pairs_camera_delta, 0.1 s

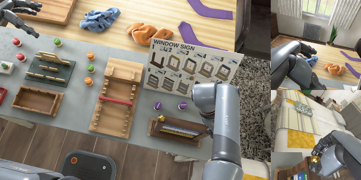R 298 149 778, 0 38 93, 67 69 -28, 16, tips 16 31 122, 25 64 124, 6 64 124, -13 40 59. L -334 -235 671, 74 16 66, 14 91 -38, 96, tips 17 13 122, 29 -106 123, 6 -107 125, -18 -107 121. Base. Camera 1858, 0 -36 -93

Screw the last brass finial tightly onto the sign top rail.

R: position x=+0 y=+1 z=-1 rotation rx=+0.0 ry=+10.4 rz=+25.5 grip=-14 thumb thumb_x=+4 thumb_y=+26 thumb_z=-11 index index_x=-1 index_y=-13 index_z=-5 middle middle_x=+0 middle_y=-12 middle_z=-6 ring ring_x=+0 ring_y=+1 ring_z=-1 | L: position x=+0 y=+1 z=+0 | base forward=+0 left=+0 turn_left=+0.0
